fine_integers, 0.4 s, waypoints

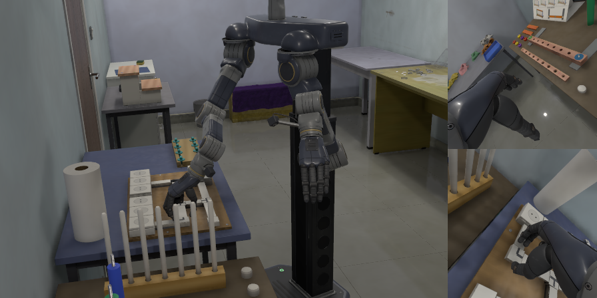R 505 181 48, -1 0 -100, 97 -23 -1, 41, tips 15 19 124, 24 75 125, 6 75 125, -10 42 63, -22 40 58. L 268 539 215, 0 0 -100, -50 -87 0, 96, tips 15 12 123, 21 -106 124, 4 -106 125, -13 -107 122, -28 -104 102. Base. Camera 976 1588 772, -39 -86 -33, -90 43 -6
50470,18074,4786,-24628,-19400,55,4130,1527,1860,12445,2386,7514,12532,587,7466,12499,-980,4172,6344,-2184,4025,5779,26782,53863,21527,-30335,8048,6,9600,1507,1205,12307,2107,-10568,12423,400,-10621,12530,-1251,-10688,12155,-2811,-10438,10221,0,0,0

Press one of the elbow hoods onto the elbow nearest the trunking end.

47858,18725,4556,-24626,-19409,54,4154,1553,1878,12445,2384,7533,12535,582,7402,12554,-980,4072,6492,-2138,3972,5902,26775,53852,21526,-30340,8049,5,9600,1507,1205,12307,2107,-10568,12423,400,-10621,12530,-1251,-10688,12155,-2812,-10438,10221,3,8,-2
